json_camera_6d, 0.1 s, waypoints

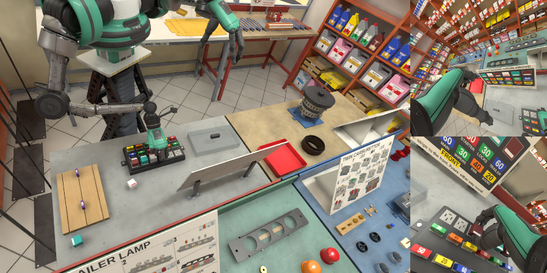R -197 79 983, -15 68 72, 45 69 -56, 22, tips 15 28 124, 24 65 125, 6 65 125, -11 43 56, -22 42 51. L 39 -258 665, -19 65 74, -86 -48 20, 96, tips 15 12 123, 21 -106 124, 4 -106 125, -13 -107 122, -28 -104 102. Base. Camera 871, 19 -65 -74
{"right": {"position": [-0.197, 0.079, 0.983], "rotation": [0.879, -0.244, 0.410, 0.454, 0.692, -0.561], "gripper": 0.022, "thumb": [0.015, 0.028, 0.124], "index": [0.024, 0.065, 0.125], "middle": [0.006, 0.065, 0.125], "ring": [-0.011, 0.043, 0.056], "little": [-0.022, 0.042, 0.051]}, "left": {"position": [0.039, -0.258, 0.665], "rotation": [-0.480, 0.593, -0.646, -0.857, -0.475, 0.200], "gripper": 0.096, "thumb": [0.015, 0.012, 0.123], "index": [0.021, -0.106, 0.124], "middle": [0.004, -0.106, 0.125], "ring": [-0.013, -0.107, 0.122], "little": [-0.028, -0.104, 0.102]}, "base": [0.000, 0.000, 0.000]}

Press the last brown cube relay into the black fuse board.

{"right": {"position": [-0.200, 0.088, 0.991], "rotation": [0.878, -0.241, 0.414, 0.453, 0.696, -0.557], "gripper": 0.007, "thumb": [0.019, 0.064, 0.109], "index": [0.021, 0.048, 0.119], "middle": [0.005, 0.048, 0.117], "ring": [-0.010, 0.042, 0.056], "little": [-0.022, 0.042, 0.051]}, "left": {"position": [0.041, -0.256, 0.664], "rotation": [-0.480, 0.595, -0.645, -0.857, -0.476, 0.199], "gripper": 0.096, "thumb": [0.015, 0.012, 0.123], "index": [0.021, -0.106, 0.124], "middle": [0.004, -0.106, 0.125], "ring": [-0.013, -0.107, 0.122], "little": [-0.028, -0.104, 0.102]}, "base": [0.000, 0.000, 0.001]}
